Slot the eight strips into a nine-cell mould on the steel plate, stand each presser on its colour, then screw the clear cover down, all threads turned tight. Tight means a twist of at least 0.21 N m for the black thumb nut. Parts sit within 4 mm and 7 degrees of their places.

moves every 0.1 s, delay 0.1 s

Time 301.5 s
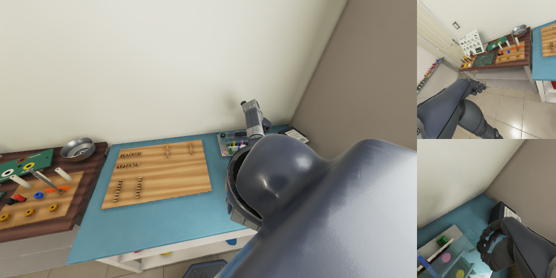C544 R577650419500600499593500536016t510531623i527564625m504560624r490543556l478542551e547609331 L376579201500600500579500438096t515512623i521394624m504394625r487393622l472396602e419582134 E448544

R499498502501504500500i491474488m501486493
Ri487474487m501489494
hold
Rt518538480i492473488
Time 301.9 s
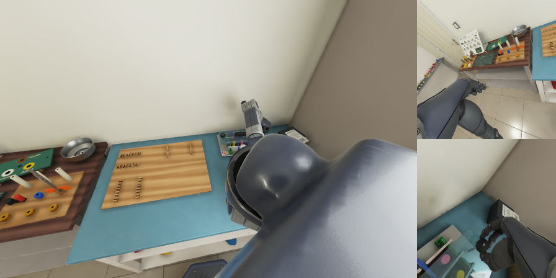C544 R577650418501600500595499532015t512531623i528565625m505557624r490543556l478542551e547608332 L376579201500600500579500438096t515512623i521394624m504394625r487393622l472396602e419582135 E448544

hold
R500500500500500500500i498474489m500490495
hold
hold
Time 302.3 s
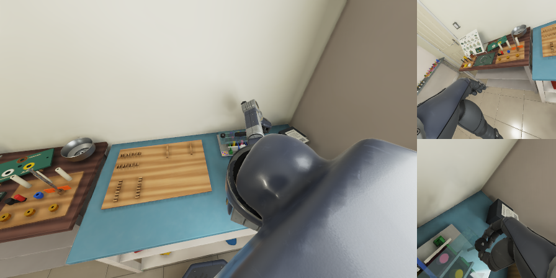C544 R577650417501600499595499532014t517531624i525567625m506554622r490543556l478542551e547609331 L376579201500600500579500438096t515512623i521394624m504394625r487393622l472396602e419582135 E448544

Ri494471487m500499500
Ri493470487m500504503
Rt512537481i494472488
Rt507518494i497485496m500501501
Rt501500500i503500500m500499499
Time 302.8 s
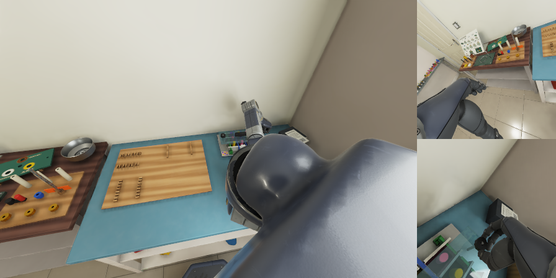C544 R577650417501600499595499532012t517532623i524568626m505550621r490543556l478542551e547609331 L376580201501600500579500438096t515512623i521394624m504394625r487393622l472396602e419582135 E448544

Rt500498500i507502500m500500498
Rt500497500i504503500m500502499
R500500503t501497500i502503500m500504500
Rt501492500i500508500m501516503r500499502l500499502
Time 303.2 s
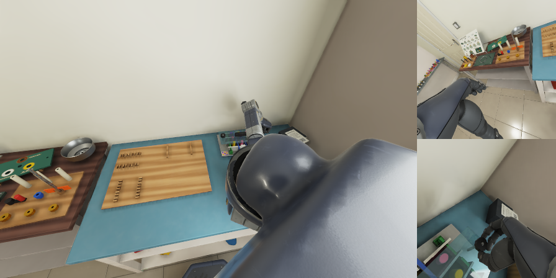C544 R577651417501600499595499531016t516529624i525570625m505550619r490543556l478542551e547608331 L376579201500600500579500438096t515512623i521394624m504394625r487393622l472396602e419582134 E448544

Rt500487500i499508500m501524505r500499503l500499503
Rt499491500i498504500m501530506r500498507l501498506
Rt499496501i499499500r500499506l500499504
Ri499498500m500504502l500500502
